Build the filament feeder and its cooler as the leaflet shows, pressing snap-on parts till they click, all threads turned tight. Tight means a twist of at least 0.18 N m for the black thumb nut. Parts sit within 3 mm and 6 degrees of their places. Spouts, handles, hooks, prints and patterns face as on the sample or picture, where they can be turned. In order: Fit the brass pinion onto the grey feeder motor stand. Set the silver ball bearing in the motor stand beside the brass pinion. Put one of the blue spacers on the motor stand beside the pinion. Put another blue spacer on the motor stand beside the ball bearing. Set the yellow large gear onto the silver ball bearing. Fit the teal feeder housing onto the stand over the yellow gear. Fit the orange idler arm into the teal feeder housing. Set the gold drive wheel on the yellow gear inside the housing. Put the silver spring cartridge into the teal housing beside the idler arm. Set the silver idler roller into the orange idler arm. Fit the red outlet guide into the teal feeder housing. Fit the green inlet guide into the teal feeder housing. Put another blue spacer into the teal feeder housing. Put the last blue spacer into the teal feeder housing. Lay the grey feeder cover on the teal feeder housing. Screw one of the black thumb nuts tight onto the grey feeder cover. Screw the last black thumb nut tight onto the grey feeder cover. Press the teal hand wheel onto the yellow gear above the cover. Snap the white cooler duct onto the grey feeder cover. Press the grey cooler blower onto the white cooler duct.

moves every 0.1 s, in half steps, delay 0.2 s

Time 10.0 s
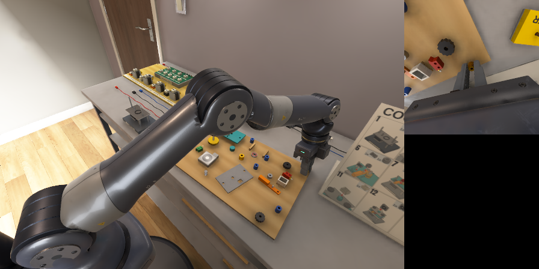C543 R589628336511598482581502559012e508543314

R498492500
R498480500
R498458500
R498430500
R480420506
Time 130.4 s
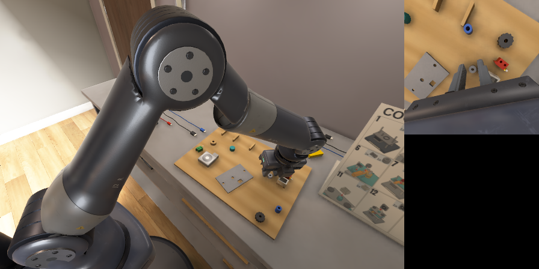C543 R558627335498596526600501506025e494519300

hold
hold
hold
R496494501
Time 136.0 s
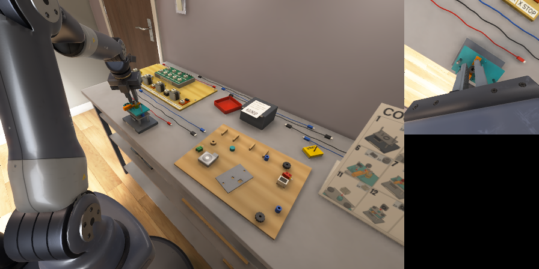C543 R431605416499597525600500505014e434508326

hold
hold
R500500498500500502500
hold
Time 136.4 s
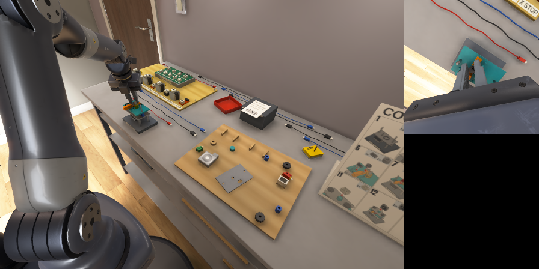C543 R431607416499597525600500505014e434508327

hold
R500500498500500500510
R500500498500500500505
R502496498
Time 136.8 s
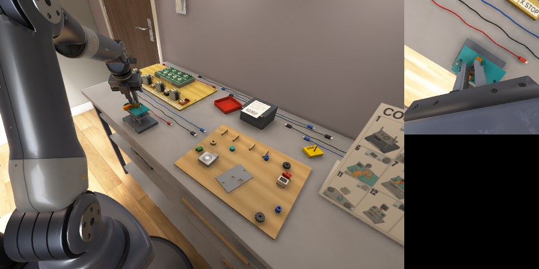C543 R431607416498597525600501505015e434508327

R502486498
R503474496
R512456490500498500500
R528446483498496500500
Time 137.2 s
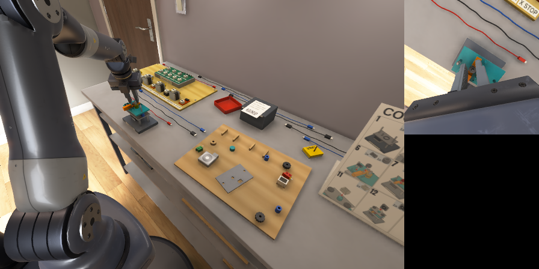C543 R431605416498597525600501505019e434508327

R557462466498494500500
R580490452496490499500
R590504446496488499500
R592510446494488499500
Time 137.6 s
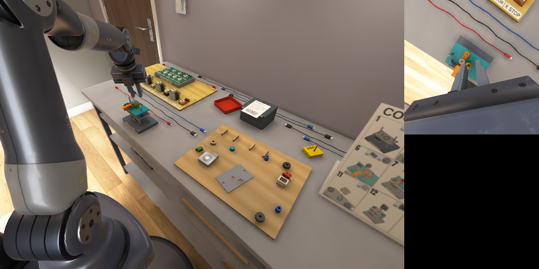C543 R440597411497597524600500509019e436505320

R592510446494488499500
R592512446494488499506
R589512448496488499500
R591512448496488497500
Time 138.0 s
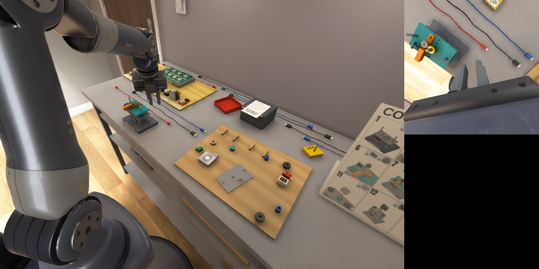C543 R460599399495598520598501518019e443503314

R592514446494488497500
R592514446494488497500
R592514446494488497500
R592514446494488499500
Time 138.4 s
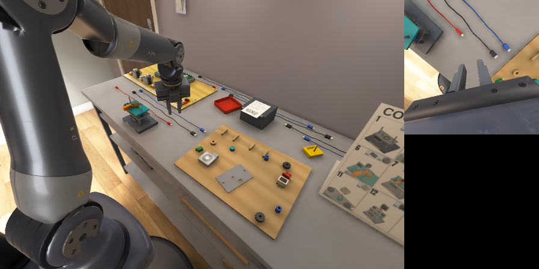C543 R480602387495599516596501527025e449502311

R591514448496488499500
R591516448496488497500
R592516446494488497500
R592514446494488497500
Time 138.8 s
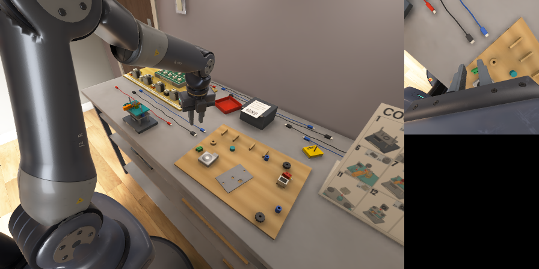C543 R500606375494599513593501536025e457504311

R592516446497490495500
R589516448497490495500
R591516448494488497500
R591516448494488497500
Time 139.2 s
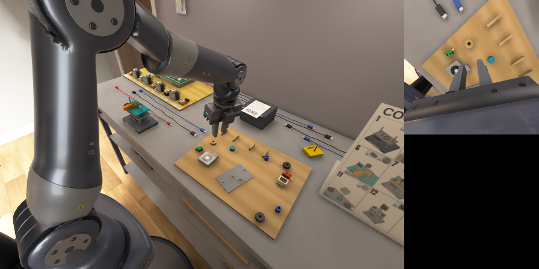C543 R520609363495599509590501544025e467506310

R592516446496488497500
R589516448496488497500
R592516446494488497500
R589516448495488495500
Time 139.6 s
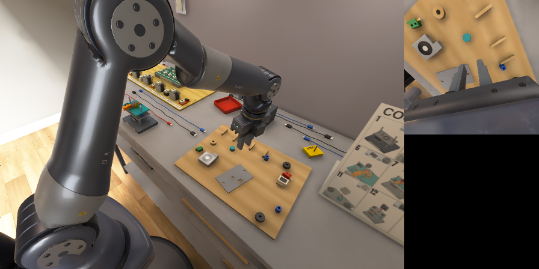C543 R540613352495600505585501552025e478512310

R587516449497488495500
R582514453497490495500
R569512460496492497500
R555510468498494498500
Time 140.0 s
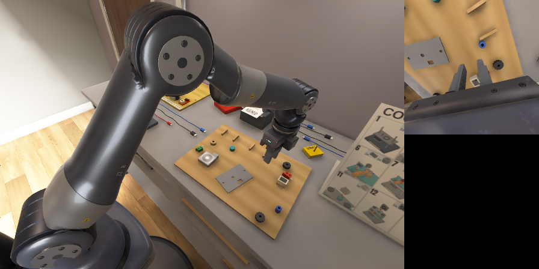C543 R560617340497600502580501560025e491519308

R542508473498494498500
R532504480498494498500
R518502489
R505500497
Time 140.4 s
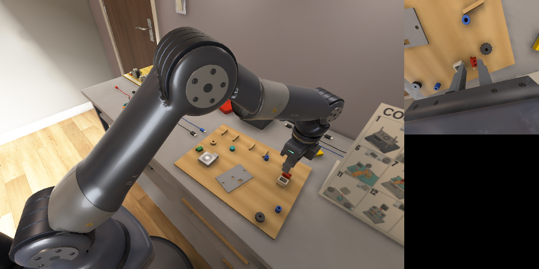C543 R571619333498600500577501564025e499526306

hold
hold
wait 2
R496498501
hold
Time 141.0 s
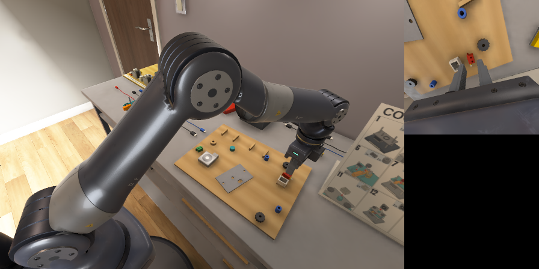C543 R573619333499600500576501565025e500528306

hold
R498498500
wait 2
R498516500
R498530500498502500500
R498532498
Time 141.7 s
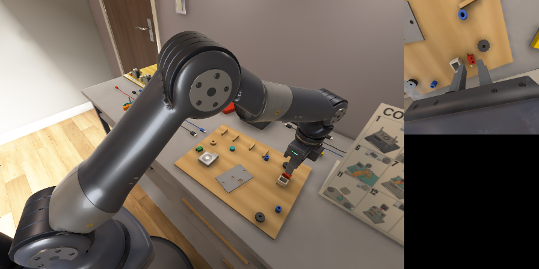C543 R573619333499600500576501565025e500527306

R496524497500500500500
R498514498
hold
hold
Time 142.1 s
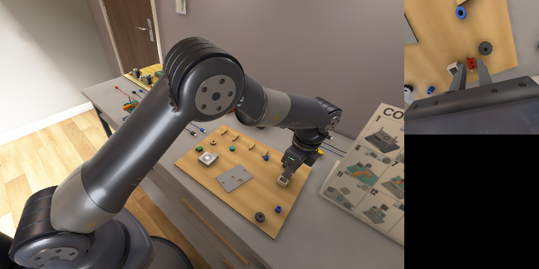C543 R572626333499600499577501564025e501529307

R498498500
R498498500500500500482
hold
hold
hold
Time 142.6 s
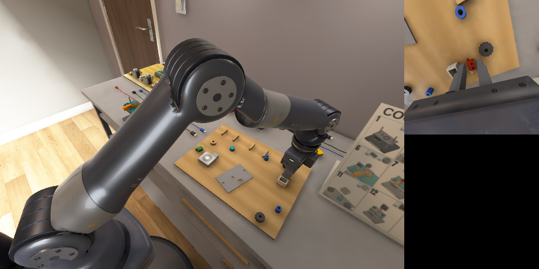C543 R572626333499600499577501564020e502530307

R498496500
R498486500
R496472499
R487450504500504498500
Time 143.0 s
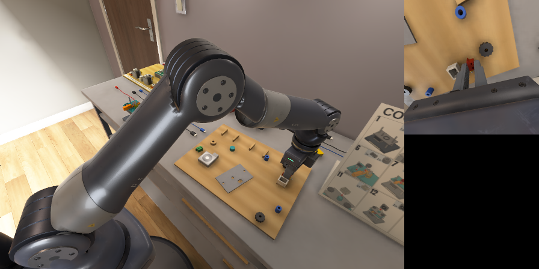C543 R572626333499600499577501564013e502530307

R473434511500508500500
R446440526500516500500
R419458540500522500500
R406468547500526500500
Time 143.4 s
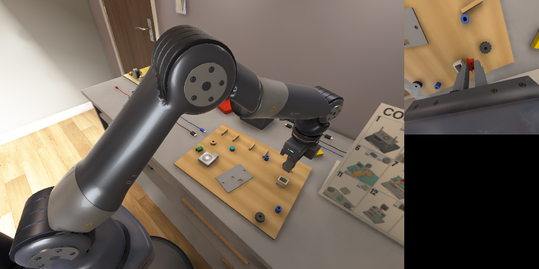C543 R570616334499600499578501562013e497524306

R406474545500528500500
R406478545502528502500
R404478547502528502500
R404480547500528500500
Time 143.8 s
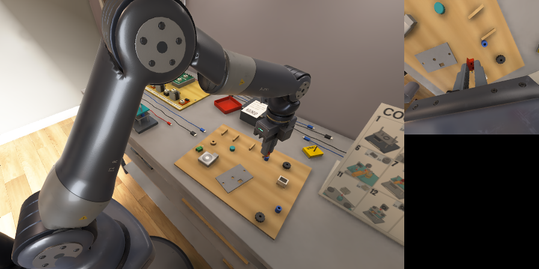C543 R551609344500600499589500546013e483514308

R404480547500528500500
R404480547502528502500
R406482547502528502500
R406484547500528500500
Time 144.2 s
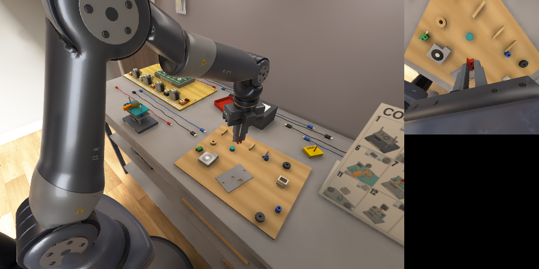C543 R530604355500600500597500526013e470507309

R404484547500528500500
R404484547500528502500
R406484547502528502500
R406484547502528500500
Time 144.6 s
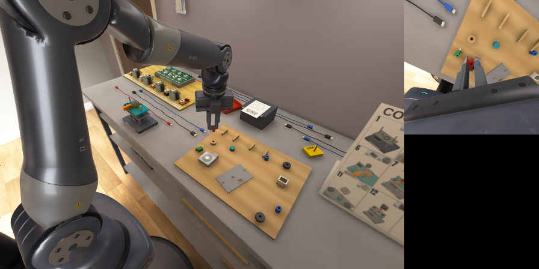C543 R509601366500600500600500505013e459504309

R406484547500528500500
R406486547500528502500
R406486545502528502500
R404486547502530500500
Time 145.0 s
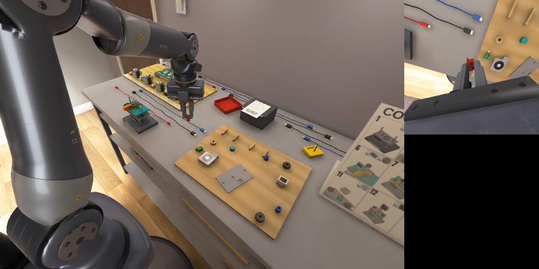C543 R488597377500600500599500483013e451502310

R404486547500530500500
R406488547500528502500
R406490547502528502500
R406492547502528502500
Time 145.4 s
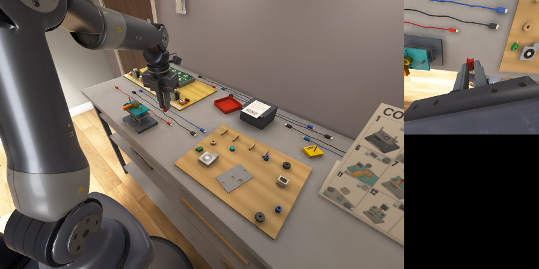C543 R467595388500600500592499462013e445502313

R406492545500528502500
R406496545500528500500
R408504544502528500500
R428522535502522502500
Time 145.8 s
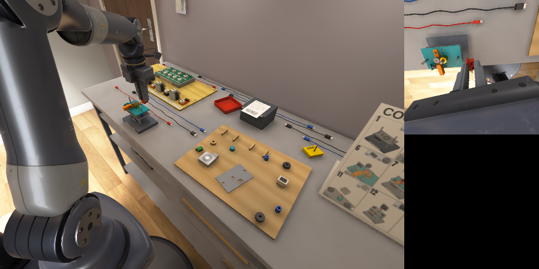C543 R446593399500600499582500443013e439505320

R453540524502514502500
R480540510502508500500
R496526501
R500512498
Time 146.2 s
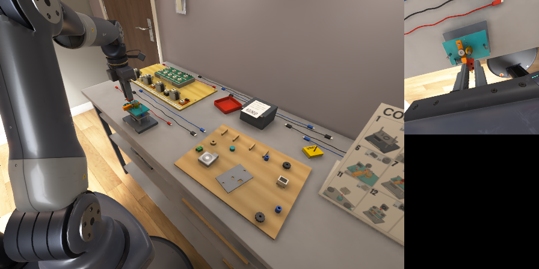C543 R430598407500600500572500430013e433509328

hold
hold
hold
hold
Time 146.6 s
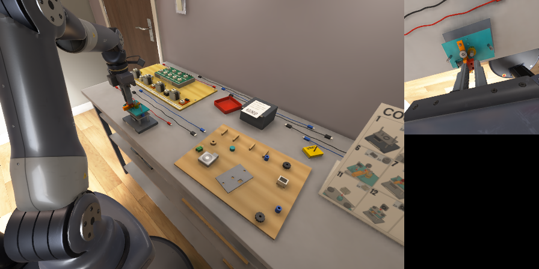C543 R429602408500600500571500429013e433510329

hold
R505498497
hold
R503498496
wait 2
R502502498
R502506498500498502500
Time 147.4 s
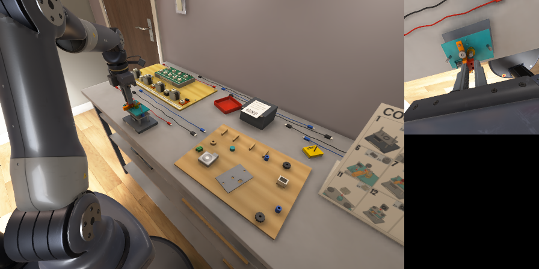C543 R429602407500600500571500429013e433509329

R502508498
R500506498
R500506498
R500508498
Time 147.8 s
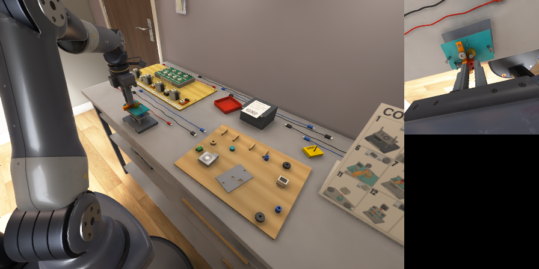C543 R429603407499600500571501430013e433510330

R501506496500502500500
R501504496
R500506498
R500508498
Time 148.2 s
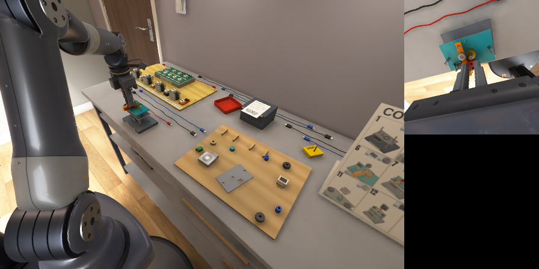C543 R429605407499600500571501429013e433510330

hold
hold
hold
R500500498500500500510
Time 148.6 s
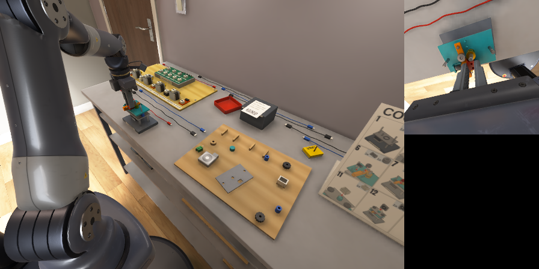C543 R429606407499600500571501429013e433511331

R500500498500500500506
hold
hold
hold
hold
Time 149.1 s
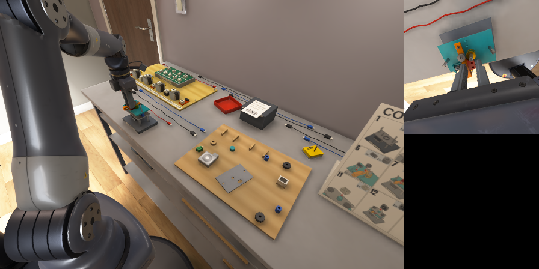C543 R429606407499600500571501429019e433511331

R503486496
R503470496
R512448492500502500500
R525440484
R557466468500506500500
R584502455500508500500
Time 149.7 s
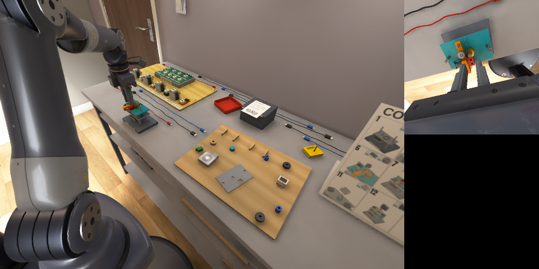C543 R430600407499600500570500429019e433509328

R595522449500508500500
R596528447500508498505
R593530449500510498500
R593530449500510500500
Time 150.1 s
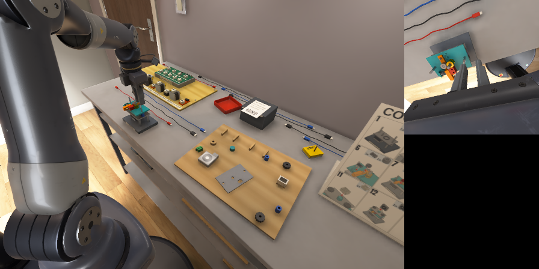C543 R446598398499600500567501426019e439505321

R591532448500508500500
R593534449500508498500
R593534450500508498500
R591534450500508498500
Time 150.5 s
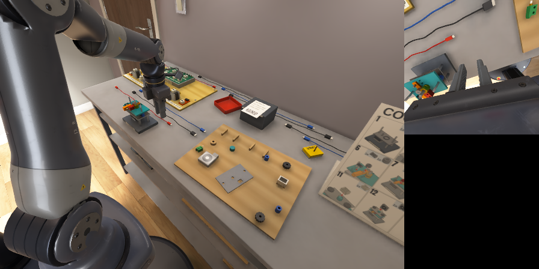C543 R466605387499600500561501421024e446504316

R591534450498508498500
R591534450498508500500
R580532456500508500500
R566526462500506498500
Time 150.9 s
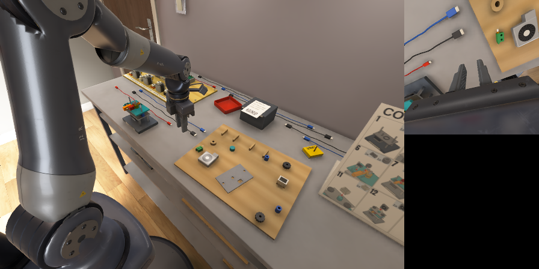C543 R487613375500600500556500417024e454504315

R548520472500504498500
R534512482
R516504491500502500500
R505502495
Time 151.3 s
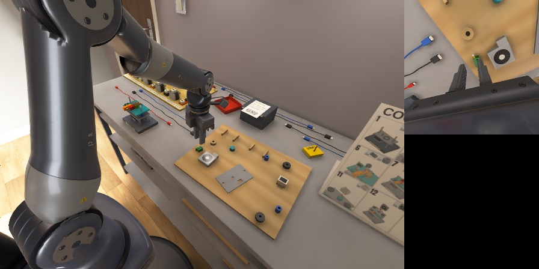C543 R501619367499600500552501415024e461507315

hold
hold
hold
hold
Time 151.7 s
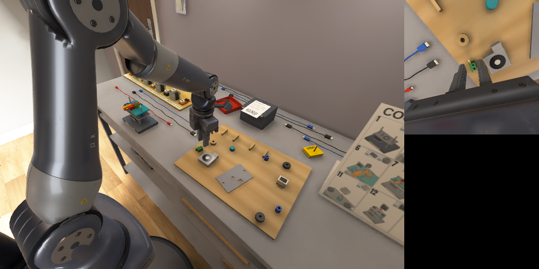C543 R504620366499600500552501414024e463507315

R498498500
hold
R498498500
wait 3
R500516498
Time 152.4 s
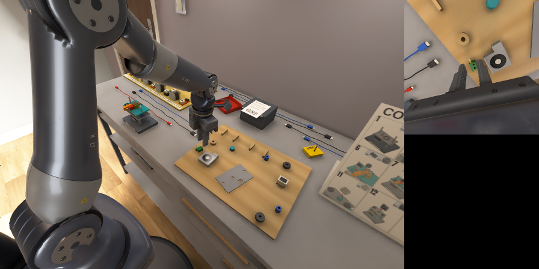C543 R503620366499600500552501414024e463507315

R500532498
R500534500
R498526498
R498514498
hold
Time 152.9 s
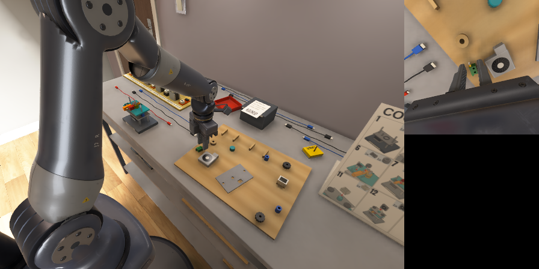C543 R503626366499600500552501414024e465509318

hold
R500498498500500498482
hold
R500498500500500500500
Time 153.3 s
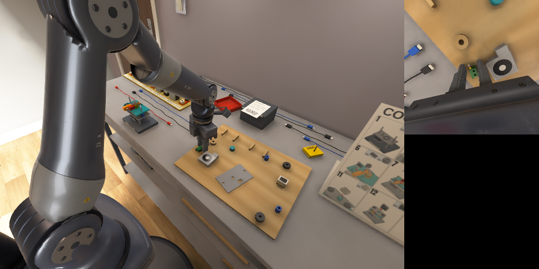C543 R503627366500600500552500414024e465509319

hold
hold
R496490501
R489478506500498500500
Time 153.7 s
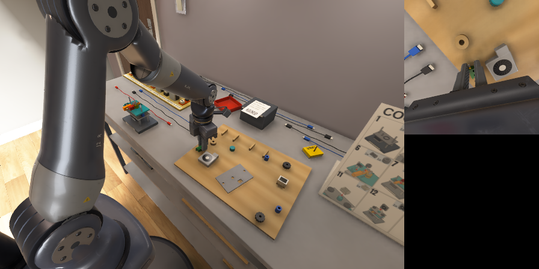C543 R503627366500600500552500414013e465509319

R470462521500496500500
R450452537500494500500
R433450550500494500500
R426452555500492500500
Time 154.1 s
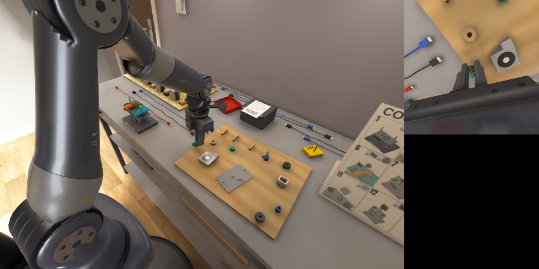C543 R499621370500600500553500415013e462508317

R422454556500492502500
R422456558502492502500
R424462559502492500500
R421462560500492500500
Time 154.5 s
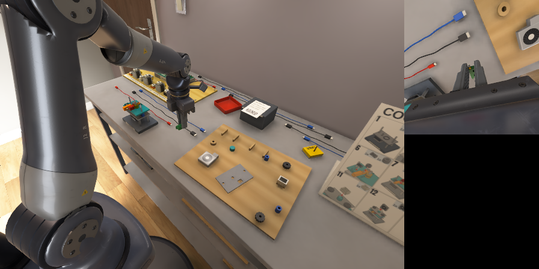C543 R482611383500600500558500419013e453506318

R421464560500490502500
R421464560500490502500
R421466560502492500500
R419468560502492500500
